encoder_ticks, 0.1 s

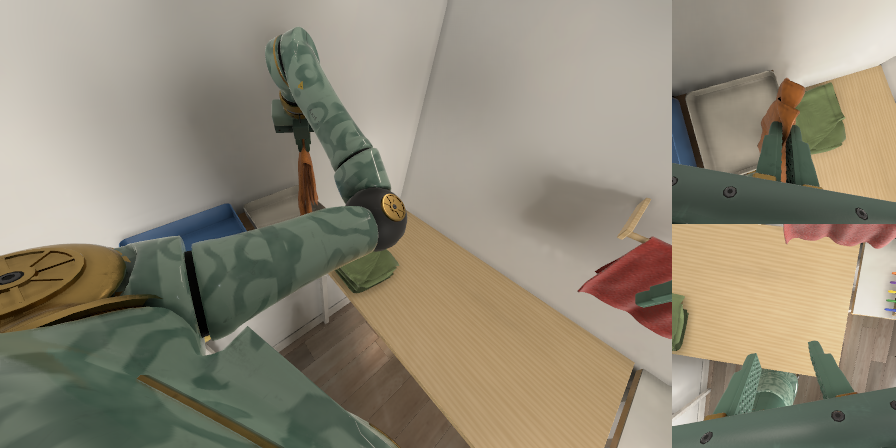R joints 84 54 -74 104 111 -109 83, 497 -281 1324, 30 0 -95, 1 -100 0, 51. L joints 76 -23 51 102 -25 -124 17, 488 422 1403, 35 31 -88, 65 -76 -1, 7. Torso joints 600. Base. Head 34 43. Camera 82 47 1644, 60 41 -68, 57 -83 0
2999,2662,1210,3235,3308,805,2988,51,2913,1781,2630,3214,1759,639,2241,7,600,0,0,2048,2439,2538

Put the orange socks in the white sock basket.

2999,2663,1210,3235,3308,805,2988,51,2889,1786,2613,3229,1800,614,2242,5,601,0,0,2048,2438,2538
